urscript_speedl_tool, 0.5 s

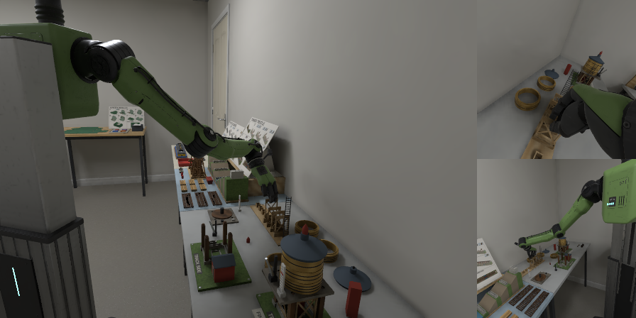R 144 418 964, 22 97 1, 28 -5 -96, 0, tips 15 40 124, 24 55 125, 6 55 125, -10 38 59. Base. Camera 524, 1 26 97, 100 -3 0

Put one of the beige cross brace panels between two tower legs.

speedl(in_tool([0.022, 0.005, -0.102, 0.00, 0.00, 0.00]), a=5)
rq_move(255)
set_thumb([0.000, 0.000, 0.000])
set_index([0.000, 0.000, 0.000])
set_middle([0.000, 0.000, 0.000])
set_ring([0.000, 0.000, 0.000])
set_base([0.000, 0.000, 0.000])
